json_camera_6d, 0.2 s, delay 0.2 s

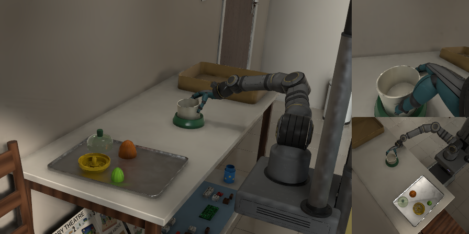R 79 -46 1978, -66 75 6, -38 -40 83, 81, tips 8 -4 104, 15 93 100, 2 90 101. Base. Camera 782, 6 -92 -38
{"arm": {"position": [0.079, -0.046, 1.978], "rotation": [-0.650, -0.524, -0.550, -0.381, -0.401, 0.833], "gripper": 0.081, "thumb": [0.008, -0.004, 0.104], "index": [0.015, 0.093, 0.100], "middle": [0.002, 0.090, 0.101]}, "base": [0.000, 0.000, 0.000]}

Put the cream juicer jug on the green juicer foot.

{"arm": {"position": [0.079, -0.038, 1.980], "rotation": [-0.596, -0.586, -0.550, -0.372, -0.405, 0.835], "gripper": 0.068, "thumb": [0.015, 0.012, 0.106], "index": [0.015, 0.085, 0.103], "middle": [0.001, 0.084, 0.102]}, "base": [0.000, 0.000, 0.000]}
